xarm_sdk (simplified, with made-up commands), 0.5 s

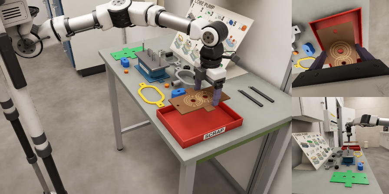R 579 -569 112, 0 0 -100, -35 -94 0, 92. Camera -76 -941 633, 56 58 -58, 70 -71 -3
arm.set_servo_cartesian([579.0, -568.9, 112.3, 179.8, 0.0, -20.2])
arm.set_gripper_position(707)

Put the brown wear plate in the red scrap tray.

arm.set_servo_cartesian([579.8, -569.4, 99.3, 179.7, -0.1, -19.9])
arm.set_gripper_position(630)
